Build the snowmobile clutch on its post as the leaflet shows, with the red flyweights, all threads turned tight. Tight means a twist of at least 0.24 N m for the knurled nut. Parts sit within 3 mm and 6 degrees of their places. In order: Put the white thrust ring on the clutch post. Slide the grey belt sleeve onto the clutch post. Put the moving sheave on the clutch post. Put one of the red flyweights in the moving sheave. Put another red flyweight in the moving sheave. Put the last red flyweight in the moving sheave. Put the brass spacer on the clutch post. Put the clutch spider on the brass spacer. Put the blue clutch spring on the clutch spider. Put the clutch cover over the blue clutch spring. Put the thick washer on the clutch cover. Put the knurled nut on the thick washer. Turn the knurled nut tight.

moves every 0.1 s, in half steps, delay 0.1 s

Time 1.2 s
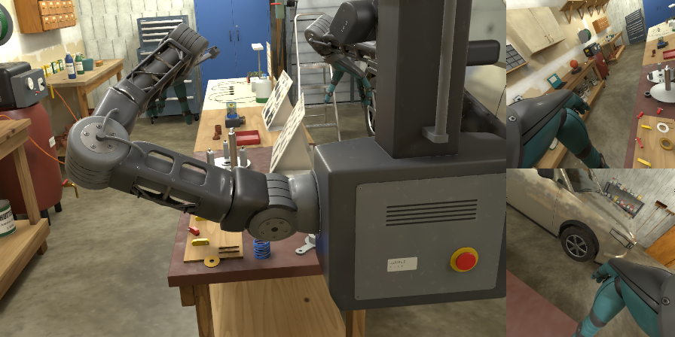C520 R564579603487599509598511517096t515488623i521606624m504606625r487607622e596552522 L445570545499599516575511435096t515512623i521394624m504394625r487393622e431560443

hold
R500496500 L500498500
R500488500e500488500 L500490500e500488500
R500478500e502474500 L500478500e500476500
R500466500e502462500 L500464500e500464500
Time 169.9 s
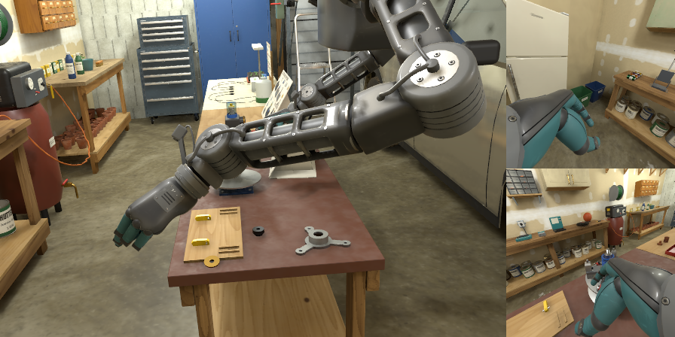C520 R503620643455576453428500570049t515503624i515590626m507543574r490540566e613532631 L441596435441574531546500589011t515472624i515435626m506457574r490459566e562535410

R519512475500488500500
R522512471500486500500
R540522452498476500500
R557534430498466502500
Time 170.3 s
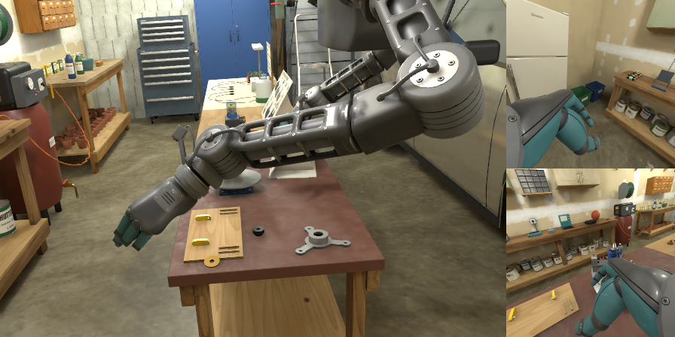C520 R508623637460576449422500562049t515503624i515590626m507543574r490540566e614534624 L441596435441574531546500589011t515472624i515435626m506457574r490459566e562535410

R563540417498460502500
R561542415498460502500
R553548416498460500500 L500500502
R547554411498460500500e490514501
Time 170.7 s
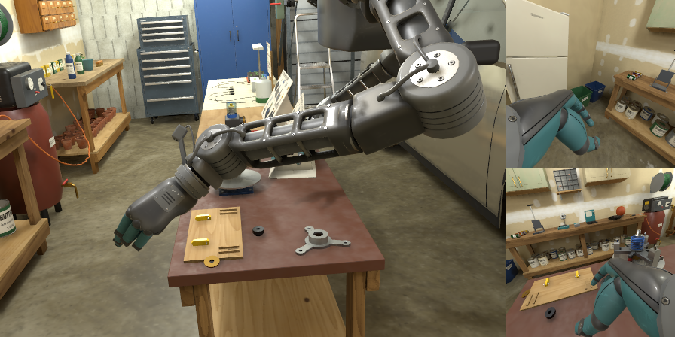C520 R521631620474575439408500539049t515503624i515590626m507543574r490540566e615537611 L441596435441574531546500589011t515472624i515435626m506457574r490459566e562535410

R538560410498458500500
R532562411498458498500
R526564408498460498500e473534528
R524566408500460498500e467532553
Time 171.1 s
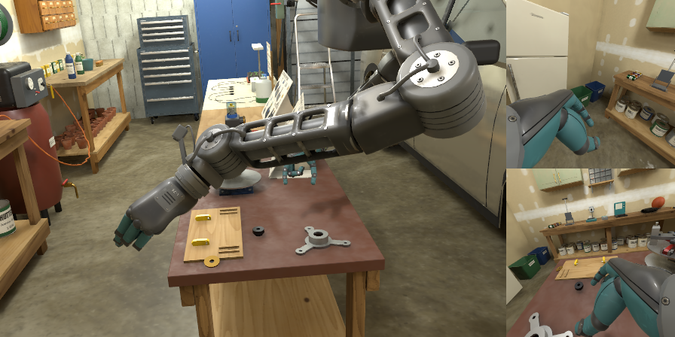C520 R529644601492574433401500511049t515503624i515590626m507543574r490540566e612541612 L441596435441574531546500589011t515472624i515435626m506457574r490459566e562535410

R524566408500460500500e457534568
R525562414498460500500e448536565
R521552429498468498500e453536539
R515538450500478498500e466528515
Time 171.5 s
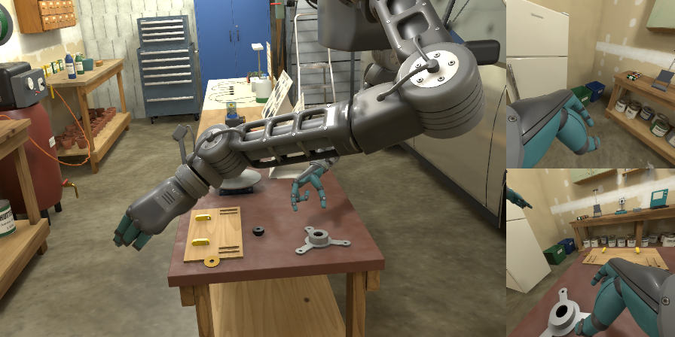C520 R534657582511573433401500484049t515503624i515590626m507543574r490540566e604549623 L441596435441574531546500589011t515472624i515435626m506457574r490459566e562535410

R508520473500488500500
hold
hold
hold
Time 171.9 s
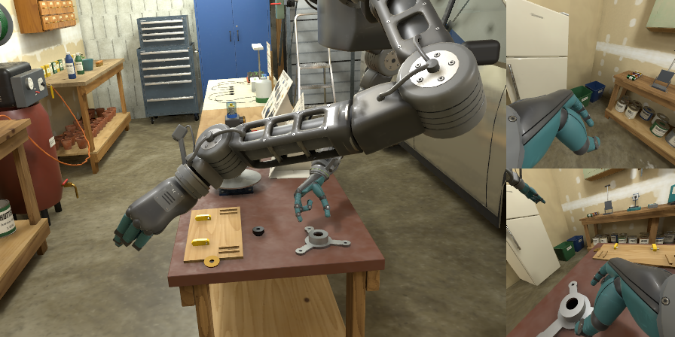C520 R536660577516573434403500476049t515503624i515590626m507543574r490540566e599552625 L441596435441574531546500589011t515472624i515435626m506457574r490459566e562535410

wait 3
R502510482e494506501
R503520465e486514498
R504526455e484518488
R504526457e484518484
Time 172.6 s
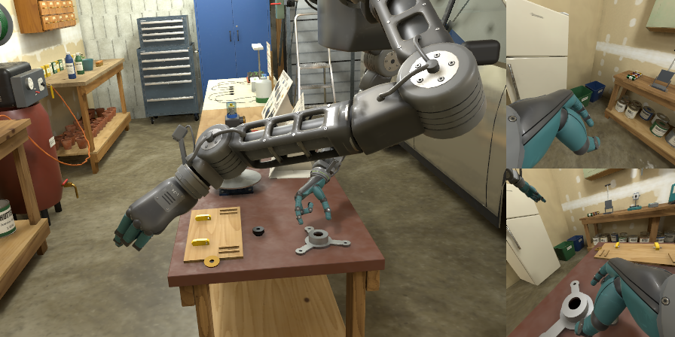C520 R536662574516573434403500476049t515503624i515590626m507543574r490540566e598554625 L441596435441574531546500589011t515472624i515435626m506457574r490459566e562535410

R507528461e482518486
R506528471e482518484
R504524483502500498500e487514482
R503518490e490512485
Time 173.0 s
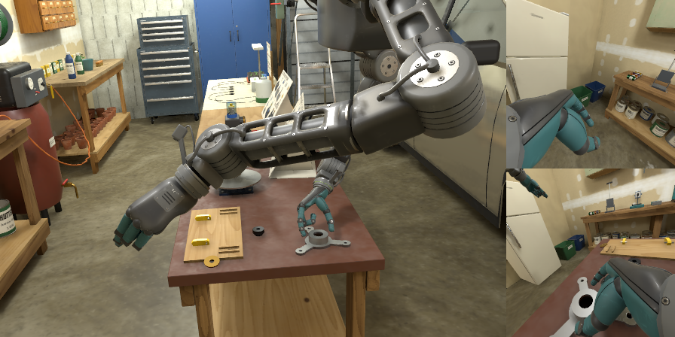C520 R537668566516573434403500477049t515503624i515590626m507543574r490540566e594558621 L441596435441574531546500589011t515472624i515435626m506457574r490459566e562535410

hold
R500504500
hold
hold
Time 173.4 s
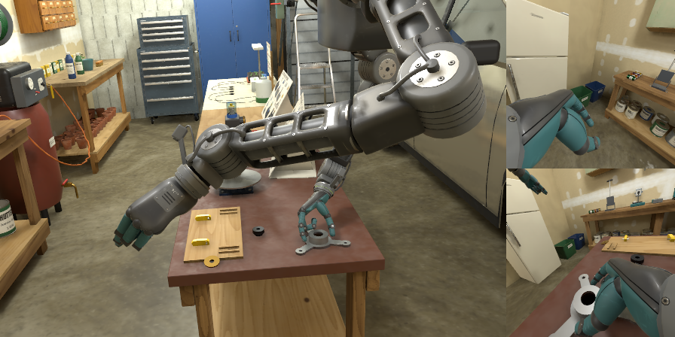C520 R538671565517573434403501477049t515503624i515590626m507543574r490540566e593559619 L441596435441574531546500589011t515472624i515435626m506457574r490459566e562535410

R500500500498500502500t500504500i499495500
hold
R498500500t500504500i500496500
Rt500504500i500496500
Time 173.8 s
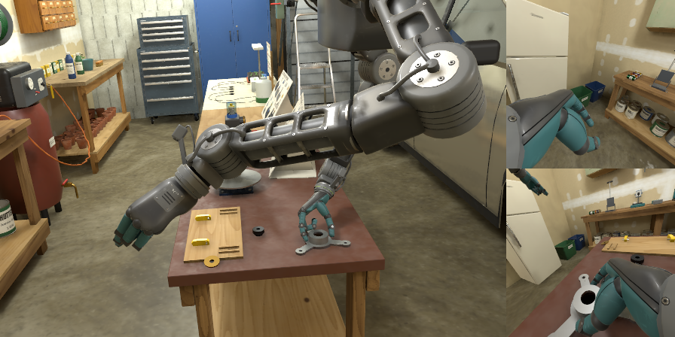C520 R538671564516573433403500477044t515506624i515586626m507543574r490540566e593559619 L441596435441574531546500589011t515472624i515435626m506457574r490459566e562535410

Rt500504500i500496500
Rt500504500i500496500
Rt500504500i500495500
Rt500504500i500495500
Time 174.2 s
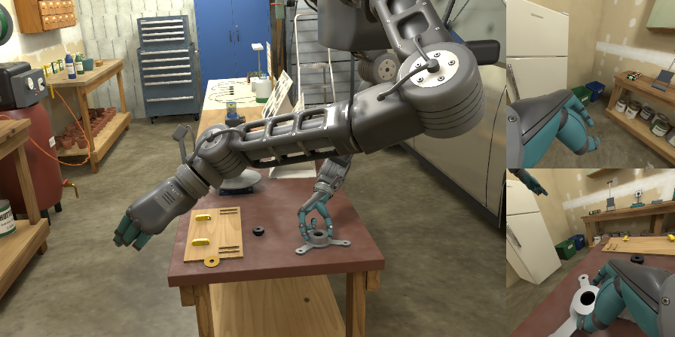C520 R538671565516573433403500477037t515510624i515581626m507543574r490540566e593559619 L441596435441574531546500589011t515472624i515435626m506457574r490459566e562535410

Rt500499500i500499500
Rt501509499i501491499m500500499r500500499
Rt501519498i502481497m500500497r500500497
Rt502527496i503474495
Rm500500497r500500497
Rt502528495i503473494m500500497r500500497
R500490502m500500497r500500497
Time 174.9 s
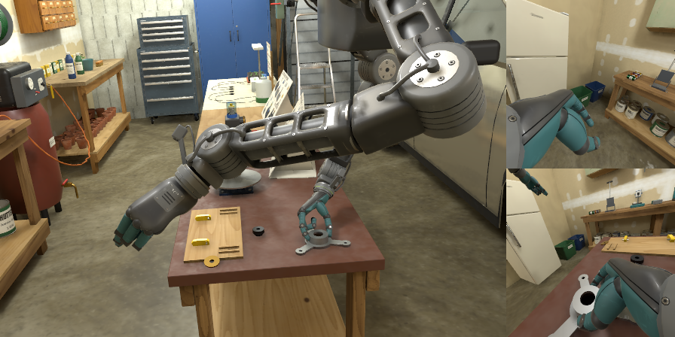C520 R537671565516573433403500477034t515512625i515578625m507543570r490540563e593559619 L441596435441574531546500589011t515472624i515435626m506457574r490459566e562535410

R500472500m500500497r500500497e510484533
R502448500e519470554
R502422502m500500497r500501497
R500404502
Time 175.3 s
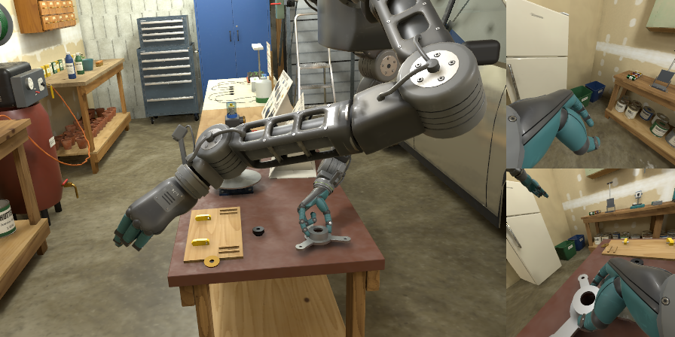C520 R537665565516573434403500477033t514512625i515578625m507543567r490540559e595556624 L441596435441574531546500589011t515472624i515435626m506457574r490459566e562535410

R500394500
R498392498m500501498r500501499e513436581
R500390498e498436587
R500390500e484436589
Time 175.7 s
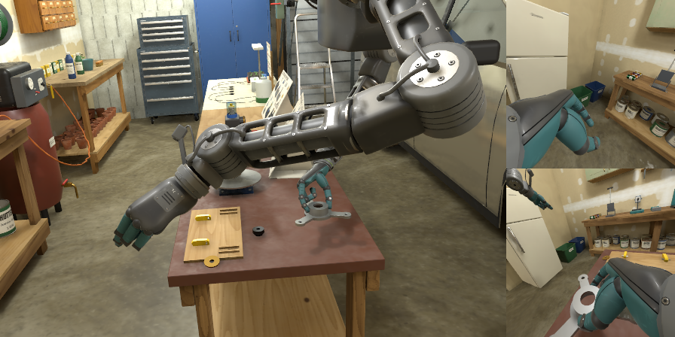C520 R538645565516573434403500476034t514513625i515578625m507544564r490542557e600544640 L441596435441574531546500589011t515472624i515435626m506457574r490459566e562535410

R500392500
R500406498
R498426498m500501500r499501500
R498454498
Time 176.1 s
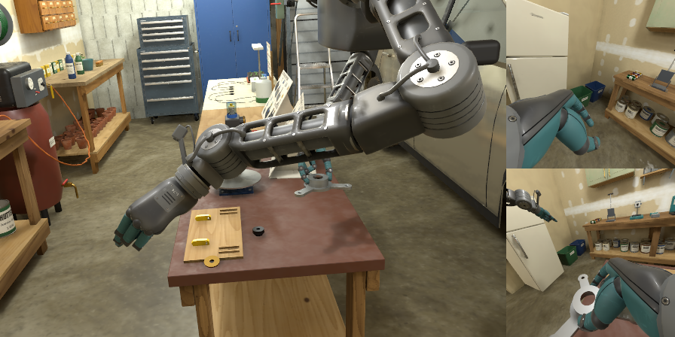C520 R538623565516573434403500476034t514513625i515578625m507544563r490542556e594531658 L441596435441574531546500589011t515472624i515435626m506457574r490459566e562535410

R500480498
hold
hold
hold
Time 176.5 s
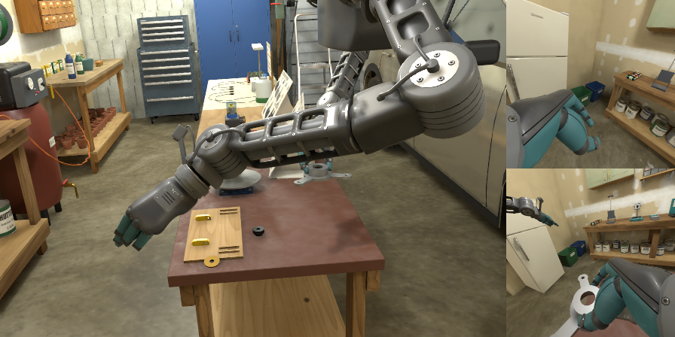C520 R538617564516573434403500476034t514513625i515578625m507545563r489543556e590528663 L441596435441574531546500589011t515472624i515435626m506457574r490459566e562535410

hold
R500498500
R500498498
R499494492500498500500
R498492486e451510527
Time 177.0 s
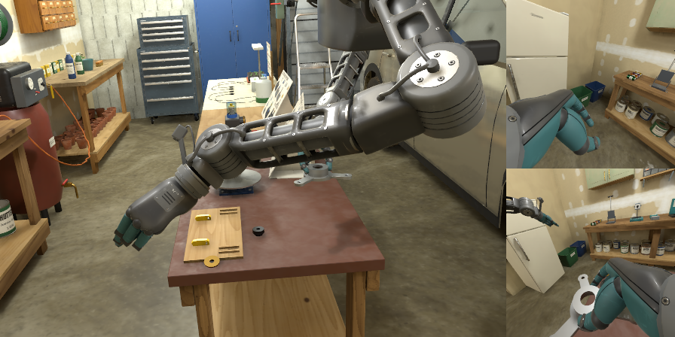C520 R538617564516573434403500476034t514513625i515578625m507545563r489543556e590528663 L441596435441574531546500589011t515472624i515435626m506457574r490459566e562535410

R496488488e430510536
R499486496e419504541
R501486506e418496539
R500488512e428490532
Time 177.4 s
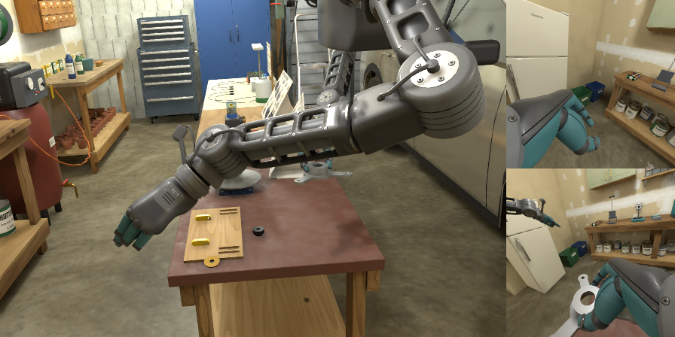C520 R538615562517573434403500476034t514513625i515578625m507545563r489543556e578529670 L441596435441574531546500589011t515472624i515435626m506457574r490459566e562535410

R500490512500502500500e450490521
R499494510e471494510
hold
Rt504528495
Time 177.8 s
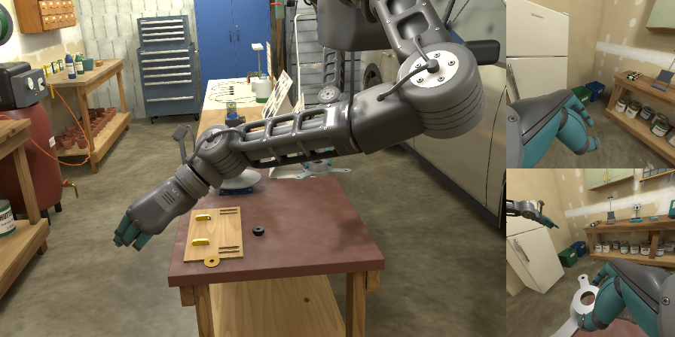C520 R538614565516573434403500477034t514513625i515578625m507545563r489543556e567528675 L441596435441574531546500589011t515472624i515435626m506457574r490459566e562535410

hold
hold
R487492524500510500500
R475482552500522500500
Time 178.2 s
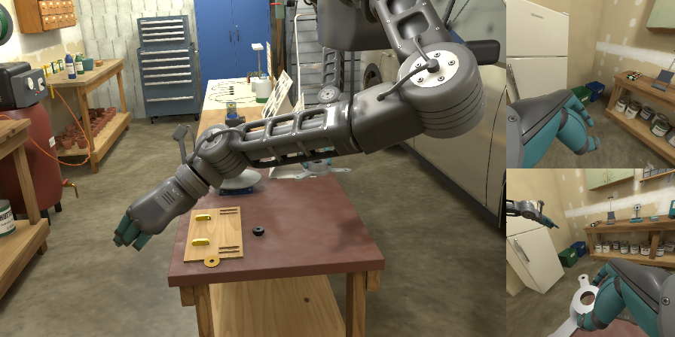C520 R537614565516573434403500477034t516513625i515578625m507545563r489543556e567527675 L441596435441574531546500589011t515472624i515435626m506457574r490459566e562535410

R461474574500530500500e458446530
R456472581498536500500e440442532
R453472585498538500500e429442528
R453470587500538500500e430442521
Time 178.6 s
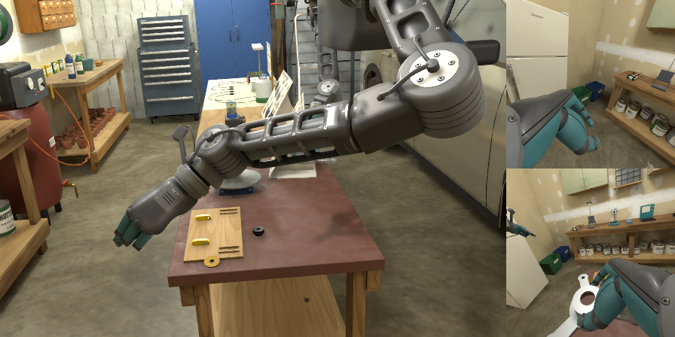C520 R529609580501573431400500499034t516513625i515578625m507545563r489543556e559518681 L441596435441574531546500589011t515472624i515435626m506457574r490459566e562535410

R453470587502538500500e436442517
R455472587500540500500e441448510
R453472587500540502500
R453472587500538502500
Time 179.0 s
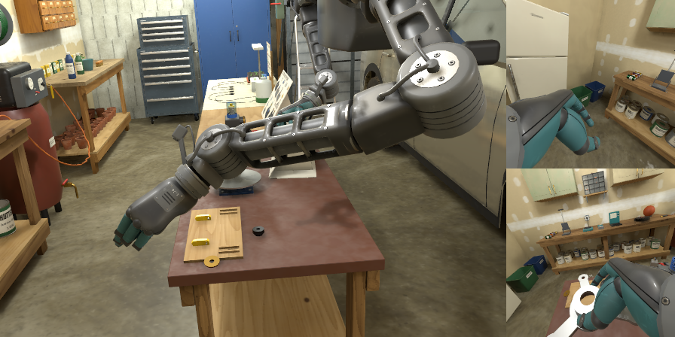C520 R519603597483573433403501526034t516513625i515578625m507545563r489543556e545506684 L441596435441574531546500589011t515472624i515435626m506457574r490459566e562535410

R453472587500538500500
R453474585500540500500e453452498
R453480585502540500500e467458494 Le500498500
R453486587502540500500e473462494
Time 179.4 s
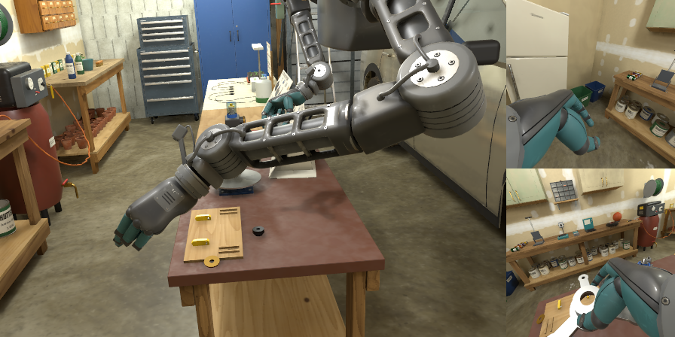C520 R509597615466572440414501551034t516513625i515578625m507545563r489543556e533495684 L441596435441574531546500589011t515472624i515435626m506457574r490459566e562535410

R451496589502540502500e475470495
R451502587502538502500
R451508587500538500500
R451510587500540500500
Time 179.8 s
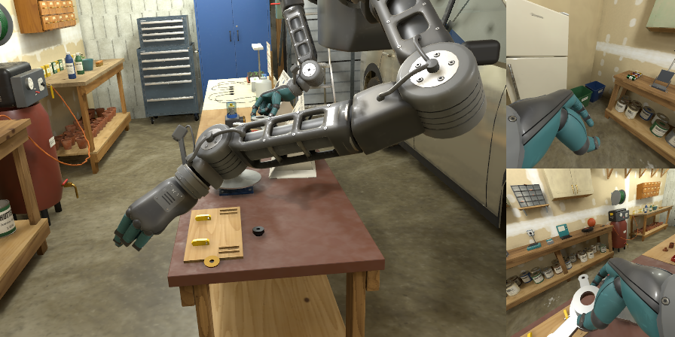C520 R499597633451573452430501572034t516513625i515578625m507545563r489543556e529489683 L441596435441574531546500589011t515472624i515435626m506457574r490459566e562535410

R451512587502540500500
R451514587502538500500
R449514588500538500500t502528495
R451512587500538500500
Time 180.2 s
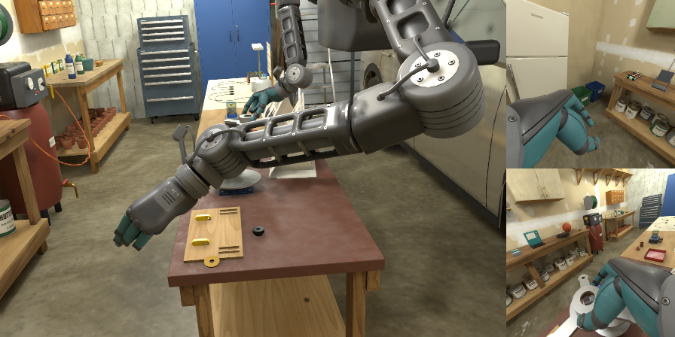C520 R489600652440573467452501588034t516513625i515578625m507545563r489543556e528487683 L441596435441574531546500589011t515472624i515435626m506457574r490459566e562535410

R453512585500540500500
R451512583502538500500
R452512581502538500500
R457514572500534500500
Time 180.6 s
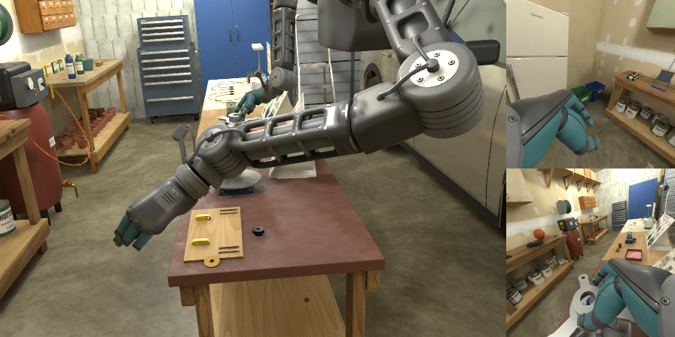C520 R478603670433573484478501597034t515513625i515578625m507545563r489543556e529487683 L441596435441574531546500589011t515472624i515435626m506457574r490459566e562535410

R474522548500526500500
R489532520500516498500
R500536502
R500532498
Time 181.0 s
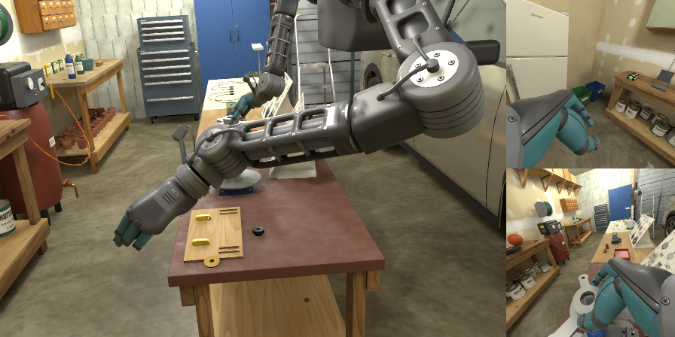C520 R473607679432573494493501600034t515513625i515578625m507545563r489543556e533493684 L441596435441574531546500589011t515472624i515435626m506457574r490459566e562535410

R500530500
R500526500
R502516500
hold
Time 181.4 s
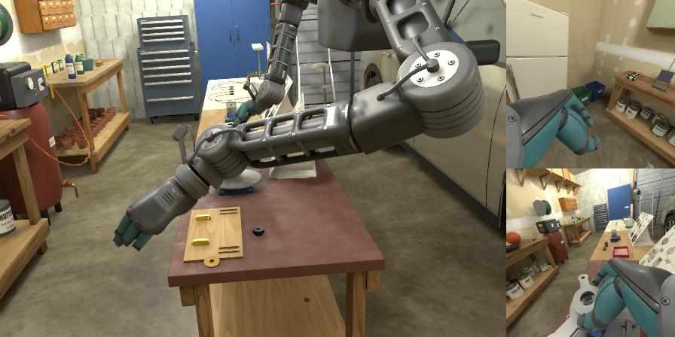C520 R473614678432573495494501600034t515513625i515578625m507545563r489543556e537501684 L441596435441574531546500589011t515472624i515435626m506457574r490459566e562535410

R500500500
hold
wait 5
R500504498
R499508496
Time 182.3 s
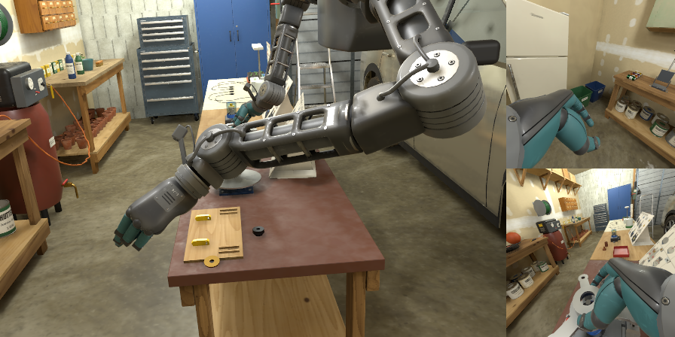C520 R473615678432573495494501600034t515513625i515578625m507545563r489543556e538502684 L441596435441574531546500589011t515472624i515435626m506457574r490459566e562535410

R499512496500502500500
R500512498
R500512500
R500512500
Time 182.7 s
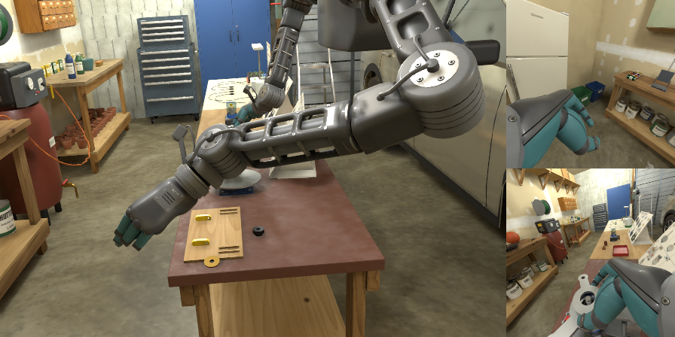C520 R473617678432573496495501600034t515513625i515578625m507545563r489543556e539506684 L441596435441574531546500589011t515472624i515435626m506457574r490459566e562535410

R500512500
R500512500
R500514502
R502516500
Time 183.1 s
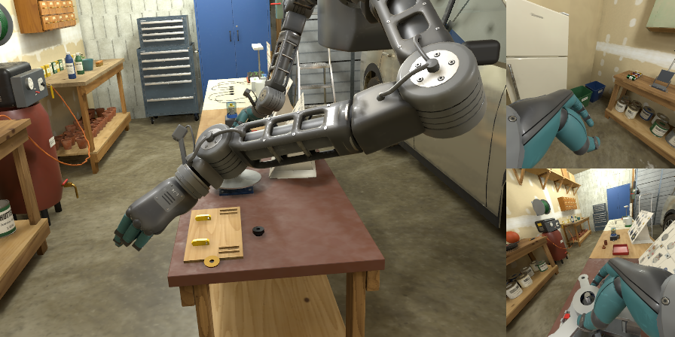C520 R473619678432573495495501600034t515513625i515578625m507545563r489543556e541509684 L441596435441574531546500589011t515472624i515435626m506457574r490459566e562535410

R502510500
hold
hold
hold
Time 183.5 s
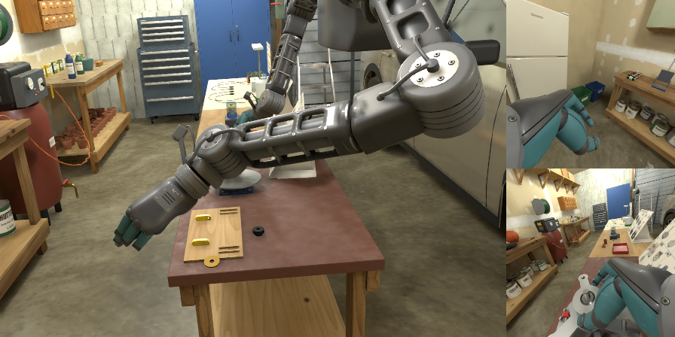C520 R473622678432573496495501600034t515513625i515578625m507545563r489543556e542511683 L441596435441574531546500589011t515472624i515435626m506457574r490459566e562535410

hold
Rt500514498i501486498
R500498500t501500500i500499500
Rt500498500i500502500
R500498500t500496500i500504500
Rt500493500i500508500m500499503r500499502
Rt500495500m500499507r501498506
